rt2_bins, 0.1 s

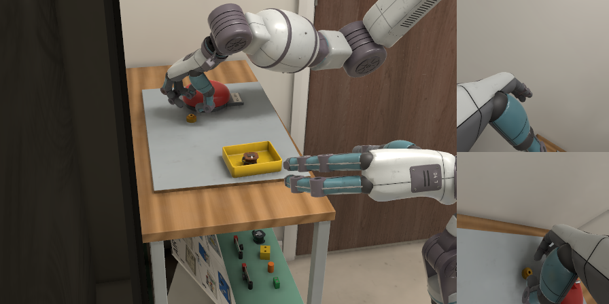R 676 -381 42, -11 -9 -99, 68 -73 -1, 20, tips 24 30 133, 25 86 135, 8 54 93. L 627 240 242, 38 -86 -33, -92 -35 -16, 119, tips 21 13 152, 30 -130 154, 6 -130 154. Base. Camera 992 884 684, -27 -82 -51, -95 31 0

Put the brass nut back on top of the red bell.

0 128 127 127 128 128 128 212 128 128 128 128 128 128 128 128 128 128 128 128 128 128 128 0 128 128 128 128 128 128 128 128 128 128 128 128
